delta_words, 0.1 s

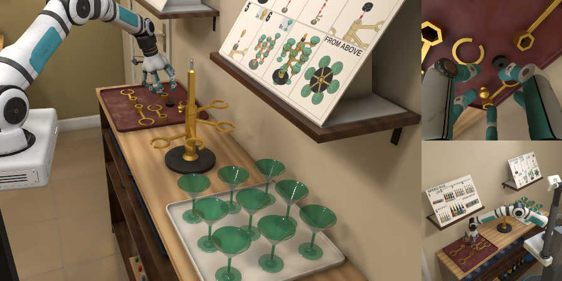R -171 632 1564, 28 96 6, 95 -28 13, 70, tips 0 -39 147, 29 -9 147, 26 36 146, -26 36 147, -29 -10 147. Base. Camera 1587, 2 49 87, 100 -4 0

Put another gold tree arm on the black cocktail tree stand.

R left 14 down 13 away 44 tipaway 2 ccw 8 tipleft 3 open 1t500500501i500500500m500500500r500500499l500500500 B500500500
